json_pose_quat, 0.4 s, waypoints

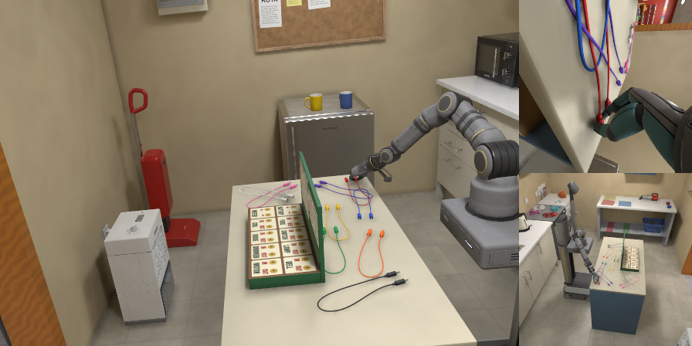R 350 -537 10, -1 -71 -71, 100 -1 0, 2, tips 12 30 104, 13 51 104, 6 38 53. Base. Camera 710 1171 756, 2 -93 -37, -100 1 -9
{"arm": {"position": [0.350, -0.537, 0.010], "rotation": [0.268, 0.657, 0.650, -0.271], "gripper": 0.002, "thumb": [0.012, 0.030, 0.104], "index": [0.013, 0.051, 0.104], "middle": [0.006, 0.038, 0.053]}, "base": [0.000, 0.000, 0.000]}

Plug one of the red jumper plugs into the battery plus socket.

{"arm": {"position": [0.354, -0.526, 0.067], "rotation": [0.285, 0.635, 0.648, -0.309], "gripper": 0.000, "thumb": [0.014, 0.034, 0.102], "index": [0.014, 0.046, 0.103]}}
